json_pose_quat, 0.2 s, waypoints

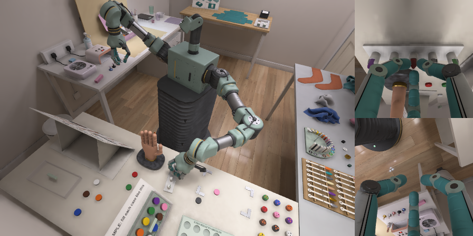R 375 -250 322, 0 0 -100, 74 -67 -1, 28, tips 0 -22 147, 19 11 147, -19 11 146. L 567 329 49, 16 -34 -93, 60 78 -19, 13, tips 0 14 147, 12 -7 146, -13 -7 147. Base. Camera 891 552 844, -55 -40 -73, -63 77 6
{"right": {"position": [0.375, -0.250, 0.322], "rotation": [0.003, -0.914, -0.406, 0.000], "gripper": 0.028, "thumb": [0.000, -0.022, 0.147], "index": [0.019, 0.011, 0.147], "middle": [-0.019, 0.011, 0.146]}, "left": {"position": [0.567, 0.329, 0.049], "rotation": [0.129, 0.300, 0.935, -0.142], "gripper": 0.013, "thumb": [0.000, 0.014, 0.147], "index": [0.012, -0.007, 0.146], "middle": [-0.013, -0.007, 0.147]}, "base": [0.000, 0.000, 0.000]}

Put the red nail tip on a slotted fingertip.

{"right": {"position": [0.375, -0.251, 0.322], "rotation": [0.001, -0.912, -0.410, -0.002], "gripper": 0.027}, "left": {"position": [0.567, 0.329, 0.047], "rotation": [0.129, 0.304, 0.933, -0.142], "index": [0.012, -0.006, 0.147]}}
